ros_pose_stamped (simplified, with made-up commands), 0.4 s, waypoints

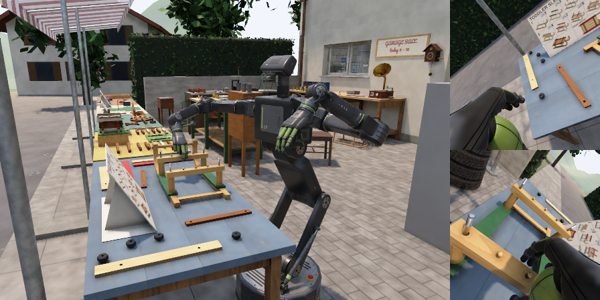R 465 -308 126, 3 1 -100, 26 97 2, 55, tips 14 11 124, 23 81 125, 7 82 125, -10 41 64, -22 39 56. L 383 384 311, 0 0 -100, -100 9 0, 96, tips 15 12 123, 21 -106 124, 4 -106 125, -13 -107 122, -28 -104 102. Base. Camera 1252 1145 592, -58 -78 -25, -80 60 0
right_pose: {position: {x: 0.4646, y: -0.3080, z: 0.1259}, orientation: {x: 0.130, y: 0.991, z: 0.009, w: 0.012}}
right_gripper: {position: 0.0553}
right_thumb: {thumb_x: 0.0145, thumb_y: 0.0115, thumb_z: 0.1243}
right_index: {index_x: 0.0234, index_y: 0.0814, index_z: 0.1252}
right_middle: {middle_x: 0.0066, middle_y: 0.0822, middle_z: 0.1248}
right_ring: {ring_x: -0.0098, ring_y: 0.0405, ring_z: 0.0638}
right_little: {little_x: -0.0218, little_y: 0.0394, little_z: 0.0558}
left_pose: {position: {x: 0.3830, y: 0.3840, z: 0.3111}, orientation: {x: 0.676, y: -0.737, z: 0.001, w: 0.002}}
left_gripper: {position: 0.0960}
left_thumb: {thumb_x: 0.0151, thumb_y: 0.0120, thumb_z: 0.1231}
left_index: {index_x: 0.0211, index_y: -0.1057, index_z: 0.1242}
left_middle: {middle_x: 0.0040, middle_y: -0.1062, middle_z: 0.1253}
left_ring: {ring_x: -0.0125, ring_y: -0.1069, ring_z: 0.1215}
left_little: {little_x: -0.0281, little_y: -0.1044, little_z: 0.1022}
base: {forward: 0.0000, left: 0.0000, turn_left: 0.000}

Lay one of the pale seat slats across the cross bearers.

right_pose: {position: {x: 0.4638, y: -0.3094, z: 0.1521}, orientation: {x: 0.130, y: 0.991, z: 0.009, w: 0.013}}
right_gripper: {position: 0.0555}
right_thumb: {thumb_x: 0.0146, thumb_y: 0.0114, thumb_z: 0.1243}
right_middle: {middle_x: 0.0066, middle_y: 0.0823, middle_z: 0.1247}
right_ring: {ring_x: -0.0099, ring_y: 0.0407, ring_z: 0.0653}
right_little: {little_x: -0.0218, little_y: 0.0394, little_z: 0.0578}
left_pose: {position: {x: 0.3832, y: 0.3838, z: 0.3111}, orientation: {x: 0.676, y: -0.737, z: 0.001, w: 0.002}}
base: {forward: -0.0001, left: 0.0000, turn_left: 0.000}
